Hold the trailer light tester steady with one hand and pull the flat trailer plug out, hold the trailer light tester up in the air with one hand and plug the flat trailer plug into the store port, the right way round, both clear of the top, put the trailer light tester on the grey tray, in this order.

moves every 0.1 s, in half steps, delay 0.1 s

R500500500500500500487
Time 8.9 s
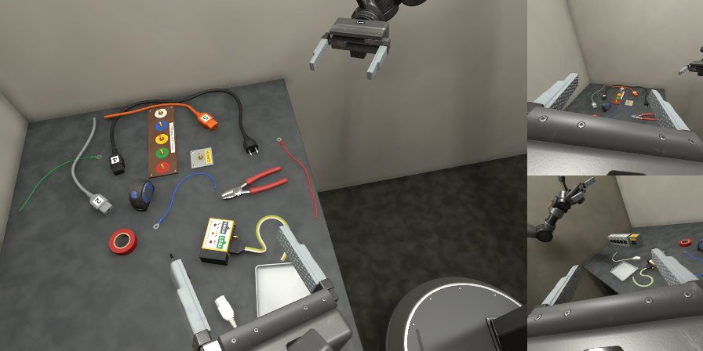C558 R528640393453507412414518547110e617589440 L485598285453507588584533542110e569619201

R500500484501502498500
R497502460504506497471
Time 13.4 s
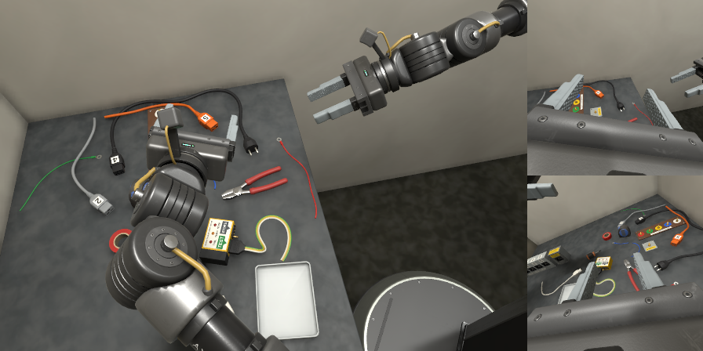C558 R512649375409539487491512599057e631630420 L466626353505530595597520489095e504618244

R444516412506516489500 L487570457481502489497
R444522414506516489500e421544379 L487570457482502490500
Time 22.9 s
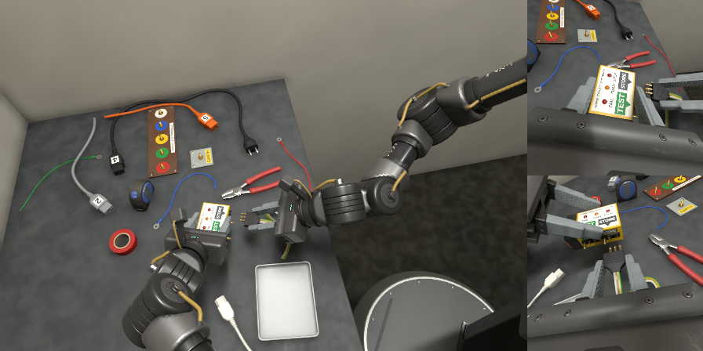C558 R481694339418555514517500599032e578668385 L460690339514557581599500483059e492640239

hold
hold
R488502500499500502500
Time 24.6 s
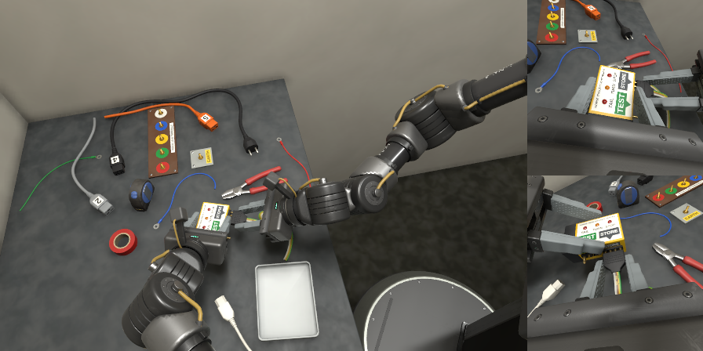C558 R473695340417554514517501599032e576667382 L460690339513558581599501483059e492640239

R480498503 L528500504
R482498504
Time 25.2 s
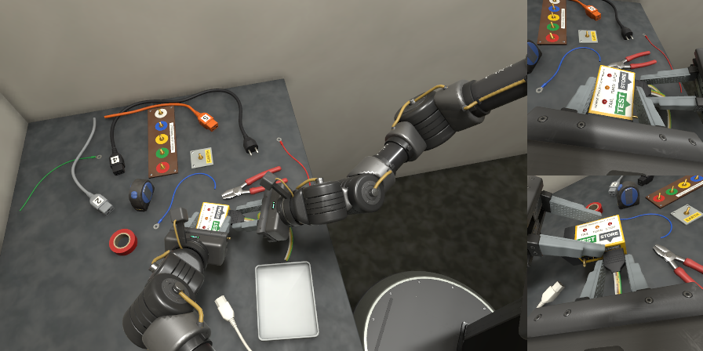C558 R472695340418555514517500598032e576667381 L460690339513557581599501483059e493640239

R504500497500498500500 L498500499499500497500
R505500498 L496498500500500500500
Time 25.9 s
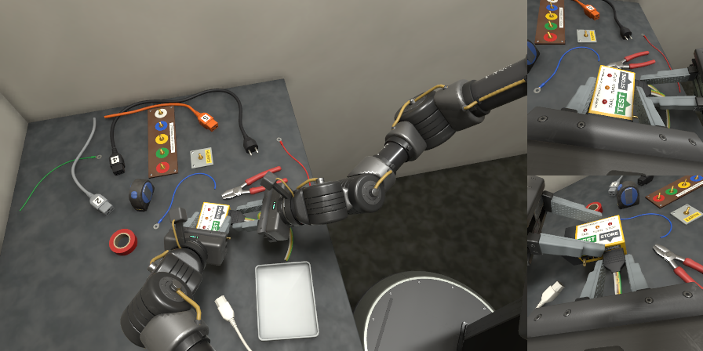C558 R472695340417555514517500599032e576667381 L460690339514557581598500482059e492640239

R500500500 L502498501500500500500
hold
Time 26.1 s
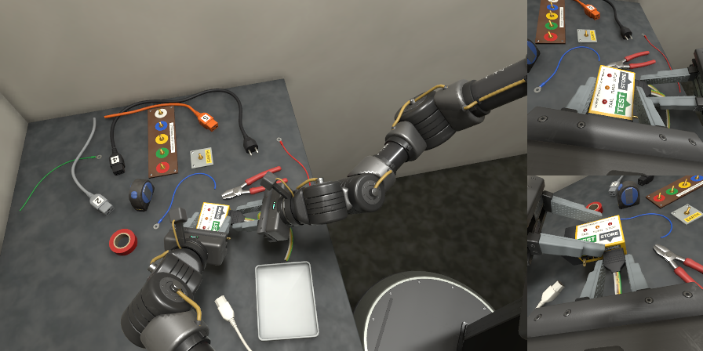C558 R472695340417555514517500599032e576667381 L460690339514557581599500483059e492640239

hold
R503496499
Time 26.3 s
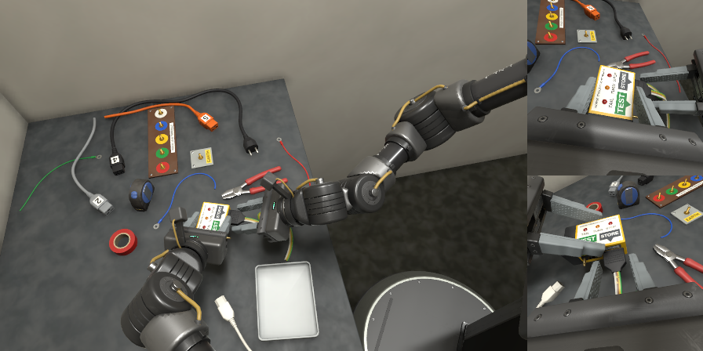C558 R472695340417555514517500599046e576667381 L460690340514557581598500483059e492640239

R519484499
R536470501
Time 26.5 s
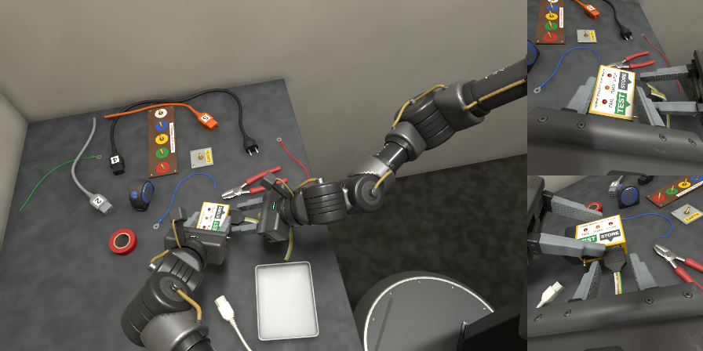C558 R472694340417555514517500599046e576667381 L460690340514557581598500483059e492640239

R550462521
R556458547500500500505e521492566 L503496499
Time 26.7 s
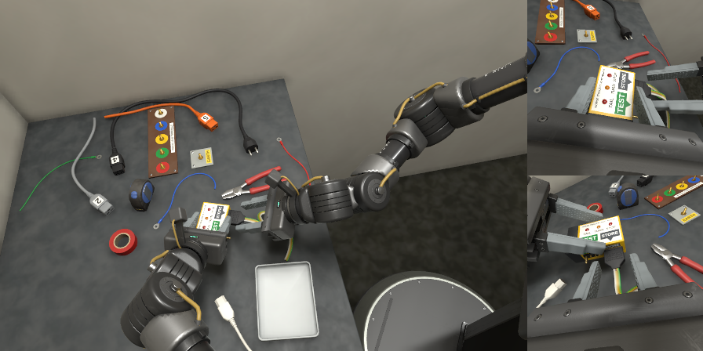C558 R476692340417555514517500599046e576666384 L460690339514557581598500483059e492640239

R556456565e530488578 L515480494
R552456575500500500507e529474592 L529458489500502500500
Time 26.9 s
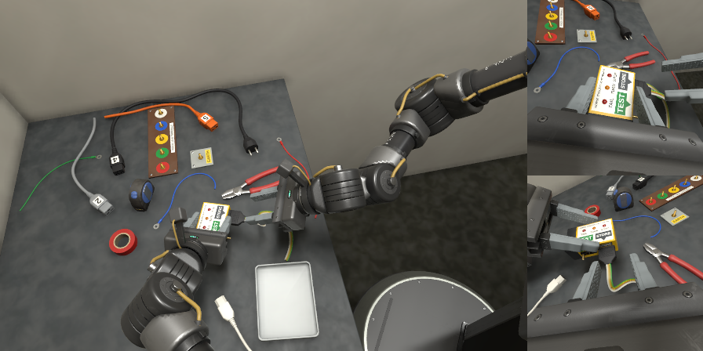C558 R482687344417555514517500599046e578665391 L460690339514557581598500483059e492640239

R553454577 L544436483
R553456577500500500503 L556426476500504500500
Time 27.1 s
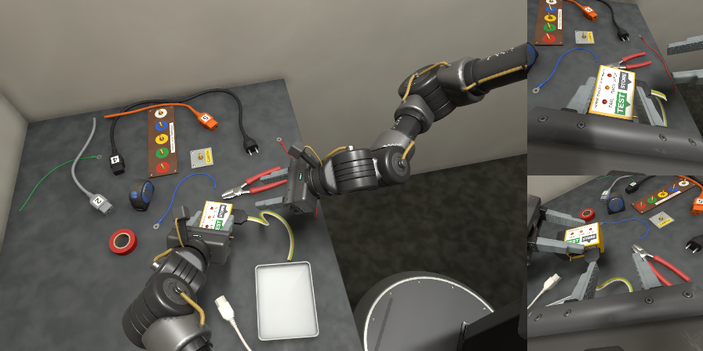C558 R487683352417555514517501599053e581663400 L463686338515558581598500482059e493640235

R549460573 L574434470501506498500
R545464568 L587448466501508498500e518508443
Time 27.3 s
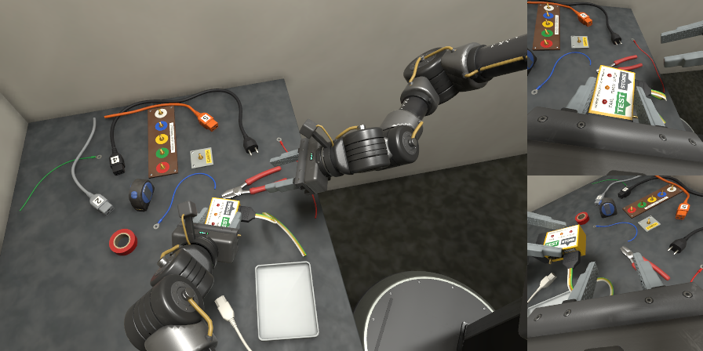C558 R493678360417555514517501599056e586661409 L468679336515558580598500482059e493639230

R535472552 L594470463501508498500
R524480536 L596492459501508498500
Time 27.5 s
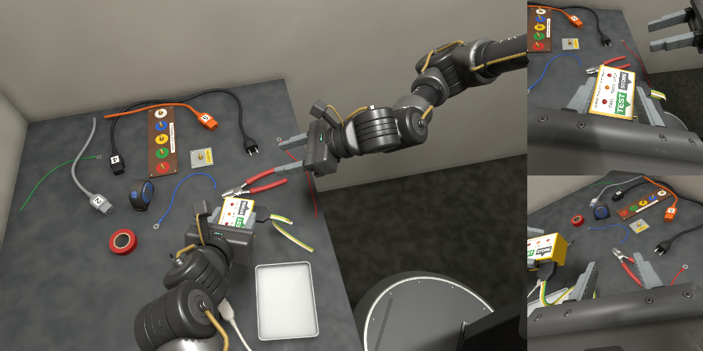C558 R498674367417555513517501599056e594663413 L477673332517558580598500479059e495640223

R512490520 L590518454501508498500
R503496506 L575540448500508500500
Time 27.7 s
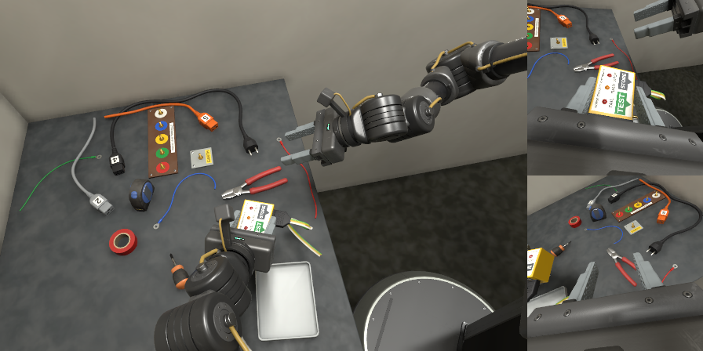C558 R501672371417555513517501599056e600666413 L487672328519558580597500477059e498641217

L546558445500506500500
L519572444501506498500
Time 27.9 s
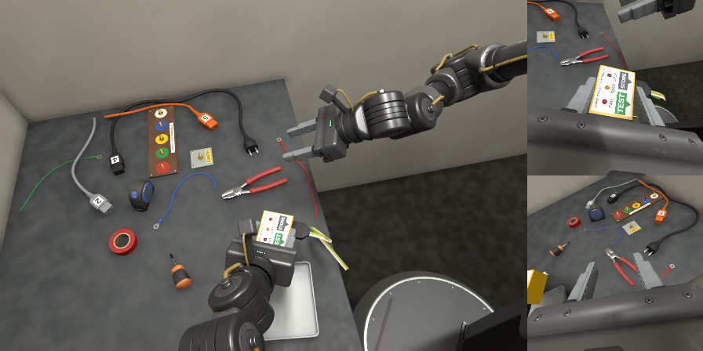C558 R501671372417555514517501599056e601667412 L495676323521558579597500474059e502644211

L501576448
L491574454500502500500
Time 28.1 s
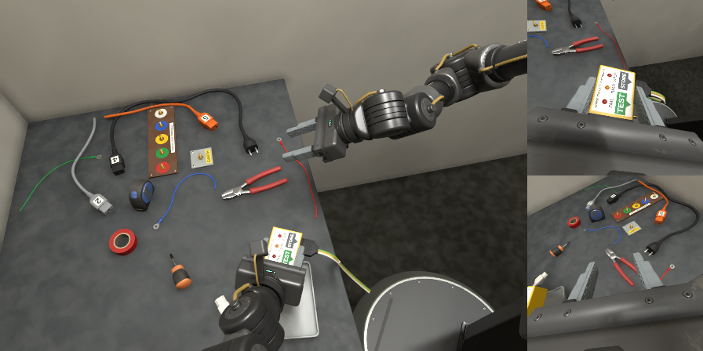C558 R501671372417555514517501599056e601666412 L498683317523557579596500472059e506646206

L490560465
L491542475498502499500
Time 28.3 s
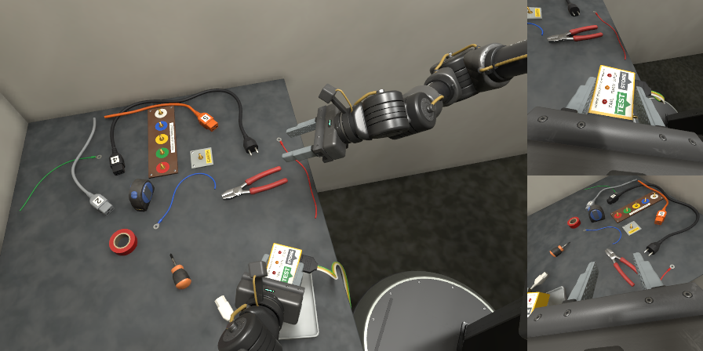C558 R501671372417555514517501599056e601666412 L497691312524557579596499472059e508647202

L496522486
hold
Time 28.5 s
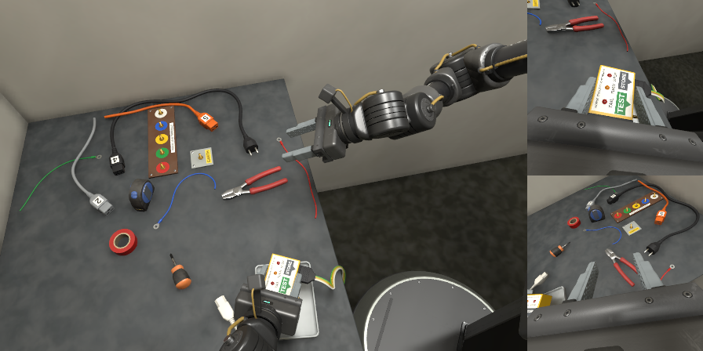C558 R501671372417555514517501599056e601666412 L496696309524557578596499471059e510647201

hold
hold
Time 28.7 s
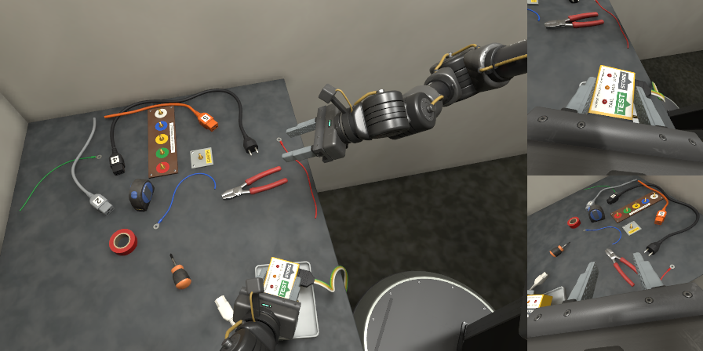C558 R501671372417555514517501599056e601666412 L496697309525558578596499471059e510648201

hold
hold
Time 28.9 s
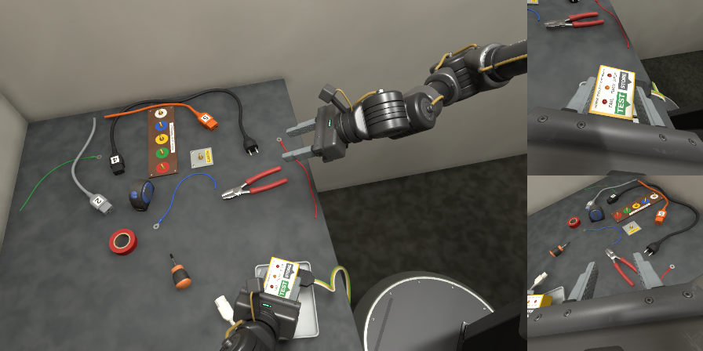C558 R501671372417555514517501599056e601666412 L496697309525558578596499471059e510647201

hold
hold
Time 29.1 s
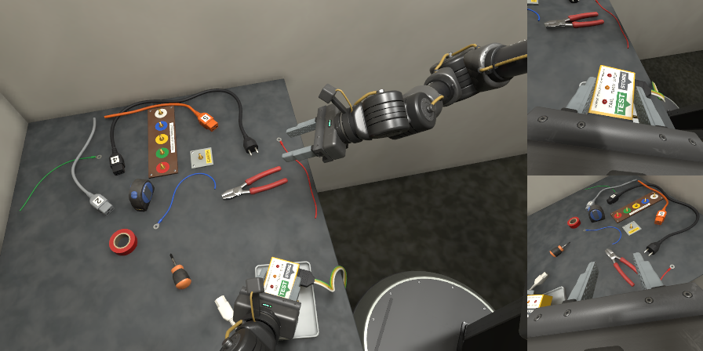C558 R501671372417555514517501599056e601666412 L496697309525558578596499471059e510647201

hold
hold
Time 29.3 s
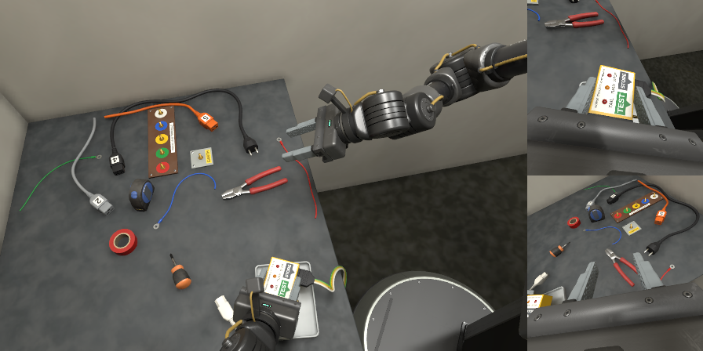C558 R501671372417555514517501599056e601666412 L496697309525558578596499471059e510647201

hold
hold
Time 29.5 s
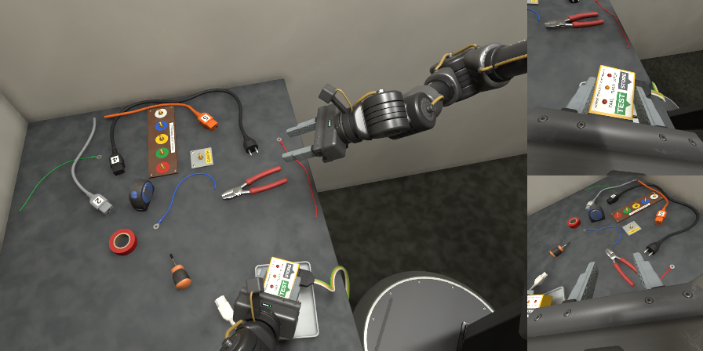C558 R501671372417555514517501599056e601666412 L496697309525558578596499471059e510647201

hold
hold
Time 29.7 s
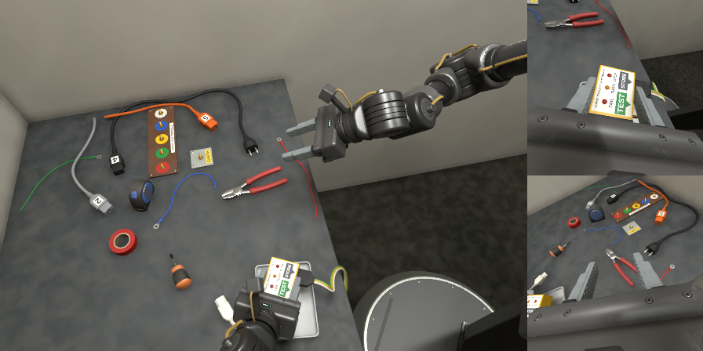C558 R501671372417555514517501599056e601666412 L496697309525558578596499471059e510647201

hold
hold
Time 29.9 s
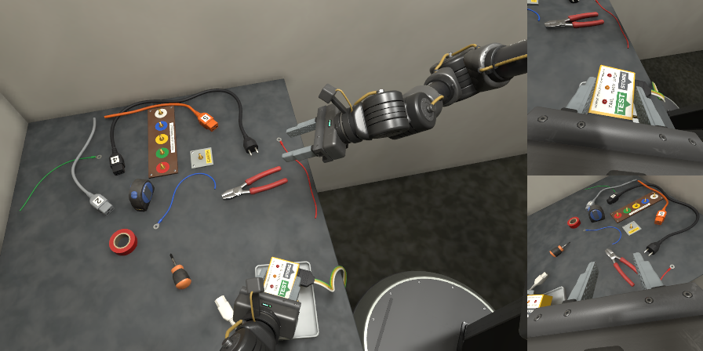C558 R501671372417555514517501599056e601666412 L496697309525558578596499471059e510647201

hold
hold
